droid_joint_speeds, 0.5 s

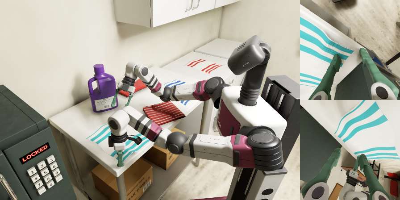R joints 52 40 99 69 -107 -41, 572 -245 143, 42 46 -79, -91 26 -33, 50. L joints 77 -14 42 7 -109 38, 570 -8 26, 7 -1 -100, -8 100 -1, 52. Torso joints 688. Camera 471 628 727, -6 -84 -54, -100 8 -2

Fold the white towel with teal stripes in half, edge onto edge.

[0.00, 0.00, -0.01, 0.00, 0.00, -0.01, 0.50, -0.02, -0.01, -0.05, -0.02, 0.07, -0.01, 0.48, 0.000]
